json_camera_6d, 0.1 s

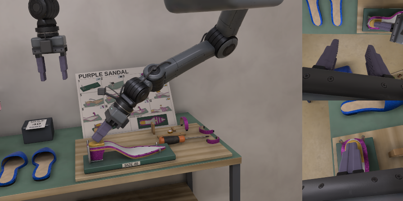R -182 124 1115, -64 76 4, -21 -23 95, 0. L -304 -77 1037, 7 96 26, 100 -7 2, 56. Base. Camera 504, -7 -96 -25
{"right": {"position": [-0.182, 0.124, 1.115], "rotation": [-0.734, -0.602, -0.313, -0.212, -0.234, 0.949], "gripper": 0.000}, "left": {"position": [-0.304, -0.077, 1.037], "rotation": [-0.042, -0.260, 0.965, 0.997, -0.075, 0.024], "gripper": 0.056}, "base": [0.000, 0.000, 0.000]}

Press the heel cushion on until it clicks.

{"right": {"position": [-0.178, 0.126, 1.115], "rotation": [-0.737, -0.599, -0.312, -0.212, -0.234, 0.949], "gripper": 0.000}, "left": {"position": [-0.303, -0.077, 1.037], "rotation": [-0.040, -0.260, 0.965, 0.997, -0.075, 0.021], "gripper": 0.056}, "base": [0.000, 0.000, 0.000]}
